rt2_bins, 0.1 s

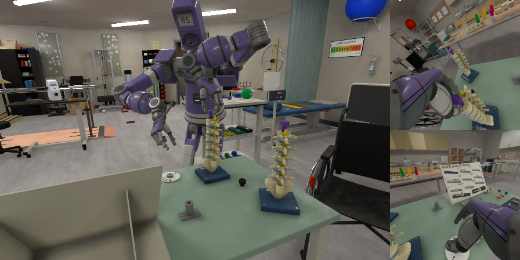R 468 18 152, 5 57 -82, 100 -9 0, 28, tips 15 17 125, 15 76 125, 6 43 74, -10 40 66. L 406 186 304, 1 0 -100, -19 -98 0, 22, tips 15 -29 124, 24 -67 125, 6 -67 125, -10 -40 65. Base. Camera 1248 425 473, -90 -33 -28, -34 94 -2

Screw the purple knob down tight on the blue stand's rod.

0 128 128 128 128 128 128 179 128 128 128 128 128 128 128 128 128 128 128 128 128 128 128 128 128 128 242 128 127 128 128 129 128 128 129 128 128 128 127 128 128 128
